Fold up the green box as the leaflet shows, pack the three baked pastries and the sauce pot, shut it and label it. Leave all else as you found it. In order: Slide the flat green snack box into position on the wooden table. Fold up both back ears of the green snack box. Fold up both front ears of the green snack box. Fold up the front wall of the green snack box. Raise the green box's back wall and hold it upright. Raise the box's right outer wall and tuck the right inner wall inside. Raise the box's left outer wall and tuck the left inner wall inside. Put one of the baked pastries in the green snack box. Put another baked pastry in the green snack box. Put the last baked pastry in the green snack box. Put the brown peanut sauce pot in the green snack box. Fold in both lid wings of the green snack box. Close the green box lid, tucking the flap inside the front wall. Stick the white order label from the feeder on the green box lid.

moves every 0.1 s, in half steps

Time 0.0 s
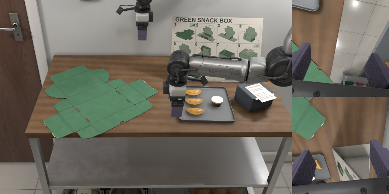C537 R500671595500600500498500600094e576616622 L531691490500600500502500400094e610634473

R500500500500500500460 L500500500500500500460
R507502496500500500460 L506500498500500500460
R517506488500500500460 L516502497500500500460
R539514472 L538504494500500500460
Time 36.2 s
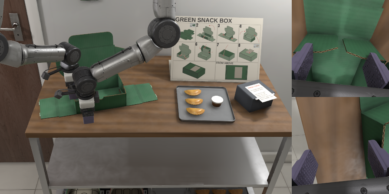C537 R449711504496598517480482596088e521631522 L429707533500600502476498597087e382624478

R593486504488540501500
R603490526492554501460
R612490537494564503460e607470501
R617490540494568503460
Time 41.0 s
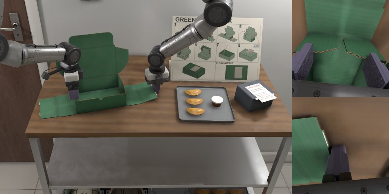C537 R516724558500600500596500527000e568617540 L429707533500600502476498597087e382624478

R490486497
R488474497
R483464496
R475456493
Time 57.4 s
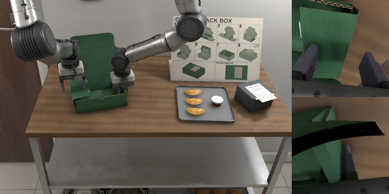C537 R480722548500600500596500527010e545629532 L430704534500600500404500473072e423613465

L508524503
L504516502
hold
hold
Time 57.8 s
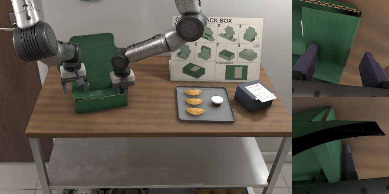C537 R480722548500600500596500527010e545629532 L431707534500600500404500473072e424615467

hold
L496520498500500500460
L496538498500500500460
L496546498500500500460
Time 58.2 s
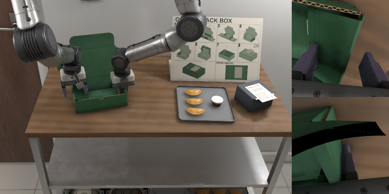C537 R480722548500600500596500527010e545629532 L431712534500600500404500473069e423616468

L496546498
L494542499500500500460
L494534499500500500460
L494522497500500502462
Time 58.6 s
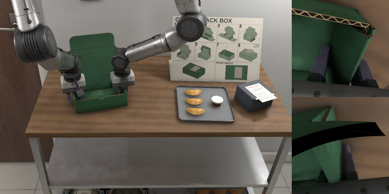C537 R480722548500600500596500527010e545629532 L430720534500600501404500473034e421619473

L494512497
L492504497498500500500
R500506500
L492500497
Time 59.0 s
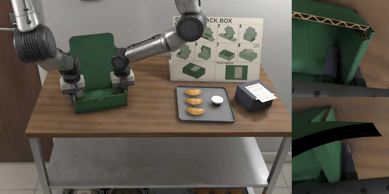C537 R479722548500600500596500527010e545629532 L429720534500600500404500473013e421620473

L494498499
hold
L496500498
L496506498
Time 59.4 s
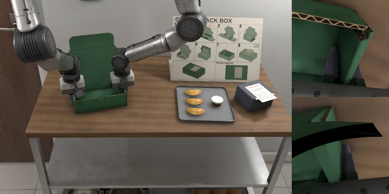C537 R479722548500600500596500527010e545629532 L429721534500600500404500473012e421620473

L496514498
L496520498
L498524498
L498522498
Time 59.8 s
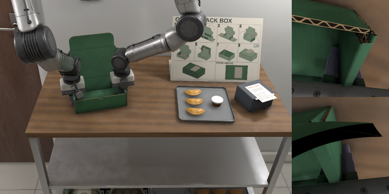C537 R479722548500600500596500527010e544629532 L429722534500600500404500473011e421620474

L498520500
hold
R502506500500500500500
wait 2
L498508500500500500515
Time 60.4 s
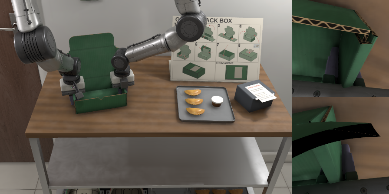C537 R479722548500600500596500527010e545629532 L429722534500600500404500473011e421620474

L498498498
L498498498
L498500500
hold
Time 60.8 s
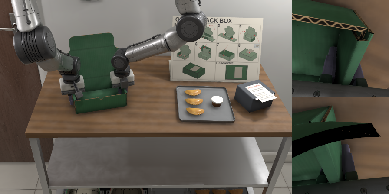C537 R479722548500600500596500527010e545629532 L429721534500600500404500473021e421620473

L500502500
L500502500
hold
hold
L500494500500498500483
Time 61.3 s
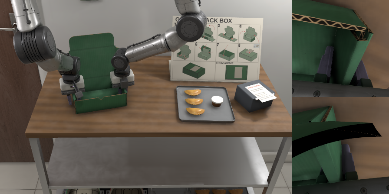C537 R479722548500600500596500527010e545629532 L429721534500600500404500473026e421620473

L500488500
hold
L498500500
L498504500
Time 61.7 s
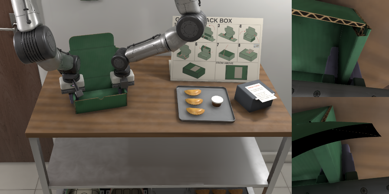C537 R479722548500600500596500527010e545629532 L429720534500600500404500472009e421620473

L498506500
hold
L500504500500500500500
hold
hold
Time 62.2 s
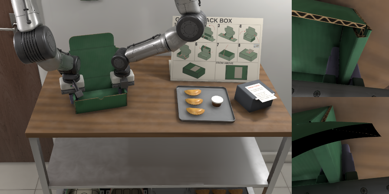C537 R479722548500600500596500527010e545629532 L429720534500600500404500473009e421620473

L500508498
L500516498
L500520500
L500524500
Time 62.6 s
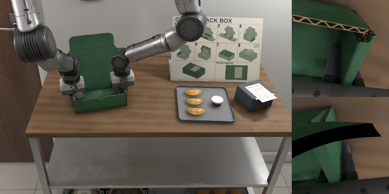C537 R479722548500600500596500527010e545629532 L429722534500600500404500473010e421620474

hold
hold
hold
L500518500
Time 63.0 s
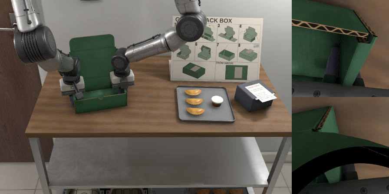C537 R479722548500600500596500527010e545629532 L429722534500600500404500473010e421620474

hold
R502506500500500500540 L500518500500500500516
R500504500500500500540 L500512500
R500504500500498500540 L500504500
R498500500500498500540 L500500500
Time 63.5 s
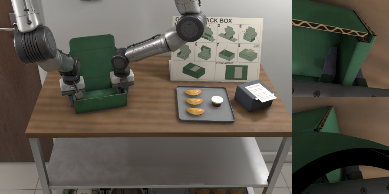C537 R479722548500600500596500528023e545629532 L429722534500600500404500473020e421620474

R500498500500498500534e501500508 L500500500
R500498500 L500500500
R500496500 L500498500
R498486500 L500488500
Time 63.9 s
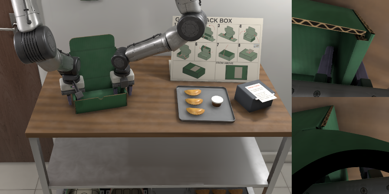C537 R479721548500600500596500528052e545629533 L429721534500600500404500473026e421620474

R500470500 L498474500
R500446500 L498452498
R502426500 L496432496
R508426499 L491426495500506500500
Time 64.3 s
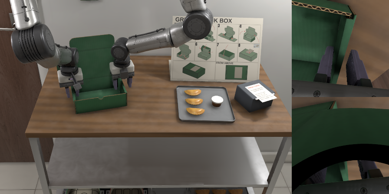C537 R480708548499600500596501528052e550626531 L428709533500600500404500473026e422616468

R516440502502496500500 L485434491500514500500
R537460506502490500500e548478515 L472446485500530500500
R561478510502484500500 L461460476500544500500
R590492517504476502500 L449468469500558500500
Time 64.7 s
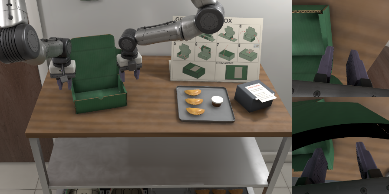C537 R489700550499600501593500537052e560621533 L421699529500600500400500498026e413612460

R610500517506468503500 L442470464500566500500
R624502515506464503500 L440470462500570500500
R626502513504462502500 L442472464500568500500
R627502499504458502500e579422548 L448476467500560500500
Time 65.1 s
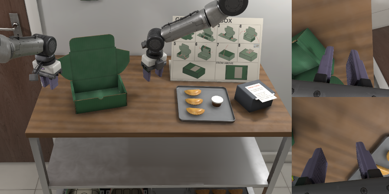C537 R515700553496600505580500560052e580607542 L409692521500600500411500546026e387607454

R625506485502452502500 L457480472500550500500
R623508469502446500500 L465484477500540500500
R618510458500442500500 L472486483498530500500
R616512452500440500500 L479492488498522500500
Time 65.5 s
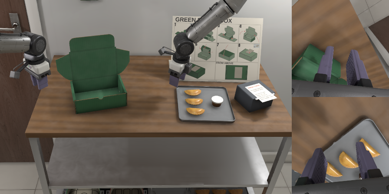C537 R541702545494600504549500587052e592592549 L402689517500600500427500569026e370601454

R614510454500442500500 L489496495500514500500
R602508457500448500500 L496498498
R588508461500454500500
R571508469500462500500
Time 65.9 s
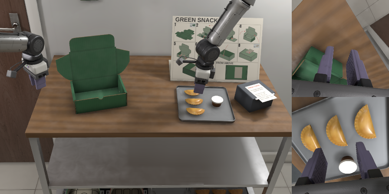C537 R562704537492600501513500599052e597584550 L401688516500600500430500572026e367600455

R556506476500472498500
R539504486500482498500
R525502489500488500500
R512500495500494500500
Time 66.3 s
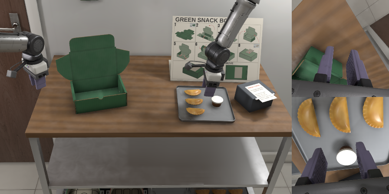C537 R570705534493600500500500600052e597582549 L401688516500600500430500572026e367600455

hold
hold
hold
R490508503
R478516504
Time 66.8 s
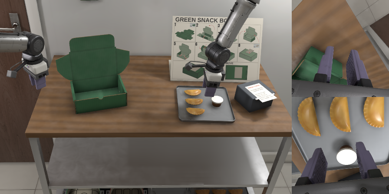C537 R569705534493600500500500600052e597583549 L401688516500600500430500572026e367600455

R463528508
R453538509500502500500
R455542509
R466542505
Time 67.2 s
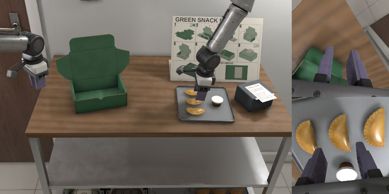C537 R561713535493600500501500600052e593591549 L401688517500600500430500572026e367600455

R480540504
R490538501
R496528500
R500516500
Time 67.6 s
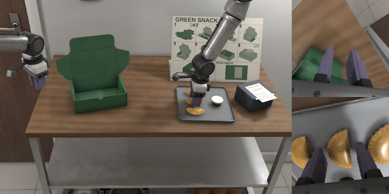C537 R558720536493600500501500600052e588598547 L401688516500600500430500572026e367600455

R500508502 L500500500
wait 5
R500500500500500500476
hold
hold
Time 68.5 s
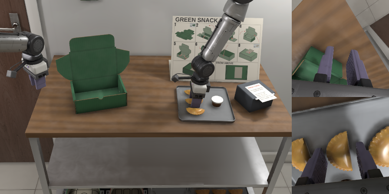C537 R558721536493600500501500600052e588599547 L401688516500600500430500572026e367600455

hold
hold
hold
hold
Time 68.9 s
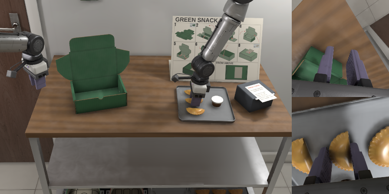C537 R558721536493600500501500600034e588599547 L401688516500600500430500572026e367600455

hold
hold
hold
R500484500
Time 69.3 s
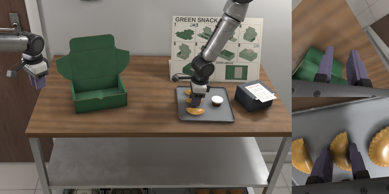C537 R558721536493600500501500600031e588599547 L401688516500600500430500572026e367600455

R498466500500502500500
R492448499500504500500e524464518
R478440498500508500500
R454448499500516500500
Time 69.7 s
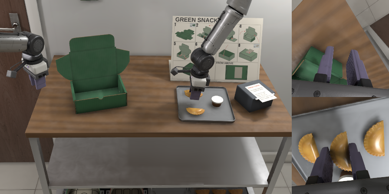C537 R555711536493600501504500600030e592592550 L401688516500600500430500572026e367600455

R429466497500526500500
R403478498500536500500
R387484498500542502500
R381484498500544502500
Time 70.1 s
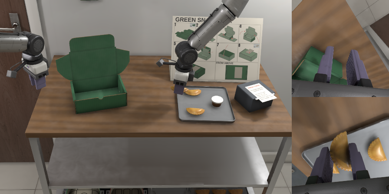C537 R537705536493600502528500596031e590596546 L401688516500600500430500572026e367600455

R381484498500544500500
R381484498500544500500
R381486498500542500500e443558458
R381488496500542500500
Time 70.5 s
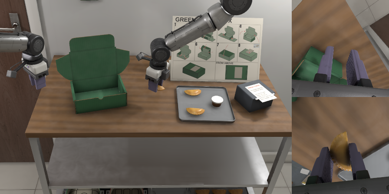C537 R511702535494600504557500582031e579607537 L401688516500600500430500572026e367600455

R381490498500540500500
R381492496500536502500
R381496496500532502500
R381500496500530500500e399550460
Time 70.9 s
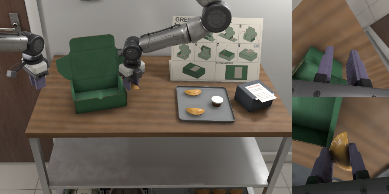C537 R486700534495600506577500563031e561619525 L401688516500600500430500572026e367600455

R381500496500530500500e394544465
R381500498500530500500e390536465
R385500496500528500500e388530467
R393500497500526500500e395522475
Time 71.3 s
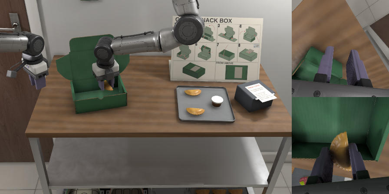C537 R461701534497600506589500545031e538627518 L401688516500600500430500572026e367600455

R405500498500524500500e404514482
R423500498500520500500
R439500498500514500500
R462500498500510500500
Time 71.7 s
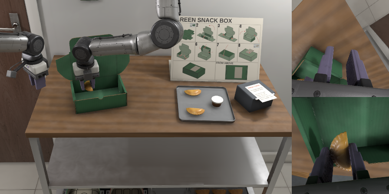C537 R443701533498600507595500531031e520629515 L401688516500600500430500572026e367600455

R476498498500506502500
hold
hold
R500500500500500500500
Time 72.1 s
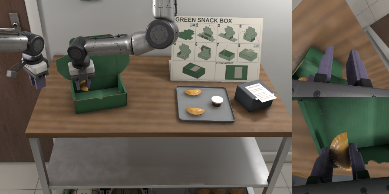C537 R440701533498600507596500528031e517629514 L401688516500600500430500572026e367600455

hold
R500502500
R500512502
R498524504
R497542506
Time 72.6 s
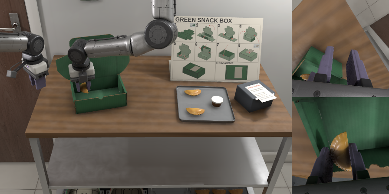C537 R440704533498600507596500528031e516629515 L401688516500600500430500572026e367600455

R498558504
R500562502
R500552500
R500542502
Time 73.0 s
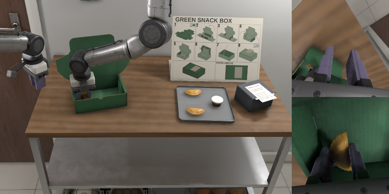C537 R440716534498600507596500528031e512631519 L401688516500600500430500572026e367600455

R500532500
R500524500
R500514500
R500508500
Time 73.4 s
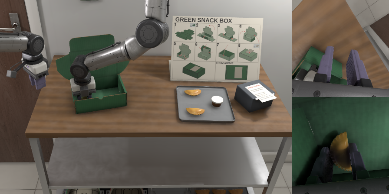C537 R440721534497600507596501528031e509631520 L401688516500600500430500572026e367600455

Re501504508
hold
hold
R502500500500500498511
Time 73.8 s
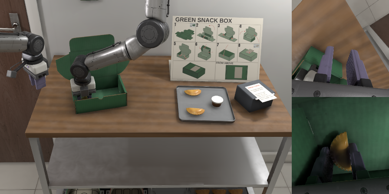C537 R440721534497600506596501528031e510632521 L401688516500600500430500572026e367600455

hold
hold
R500502500502500500500
hold
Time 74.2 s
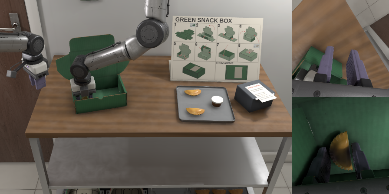C537 R440721534498600507596500528042e509632521 L401688516500600500430500572026e367600455

hold
hold
hold
R500486500
R500468500
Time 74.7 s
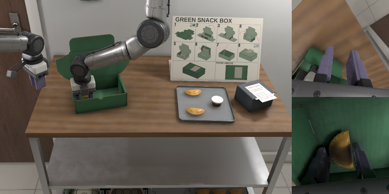C537 R440719534498600507596500528042e510632521 L401688516500600500430500572026e367600455

R502444500
R502428500
R506428499
R514440497500498500500
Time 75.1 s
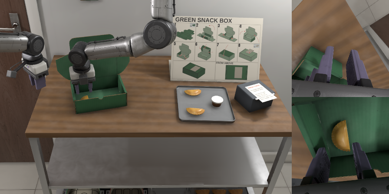C537 R440705534498600507596500528042e516630516 L401688516500600500430500572026e367600455

R536460494500492500500
R559478492500488500500e566494501
R589492489500482498500e591490509
R609498485500478500500e608480511
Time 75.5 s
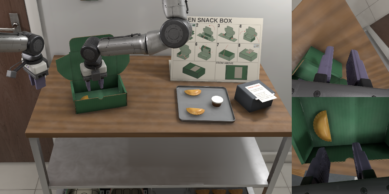C537 R455700532497600506592500538042e529628515 L401688517500600500430500572026e367600455

R621500483500474500500e616472514
R623500481500474500500e614464518
R621502483500474500500e611460523
R623502481500474500500e605454527
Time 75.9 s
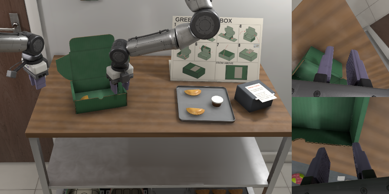C537 R478700528496600506585500553042e554621519 L401688516500600500430500572026e367600455

R623502483500474500500e600448532
R623500483500472500500e594444537
R623504483500470500500e585442540
R623506483500468500500e577442540
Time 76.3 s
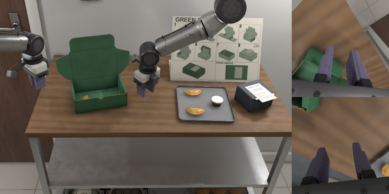C537 R508701524494600505570500572042e574609527 L401688516500600500430500572026e367600455

R621508483502464500500e566442539
R621508482500462500500e558446538
R621508481500462498500e552446537
R623508483500464498500
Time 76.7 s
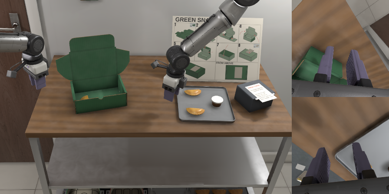C537 R534702521494600504547500588042e587597535 L401688517500600500430500572026e367600455

R621508483500464500500
R617508484500464500500
R605506485500468500500
R589506487500472500500
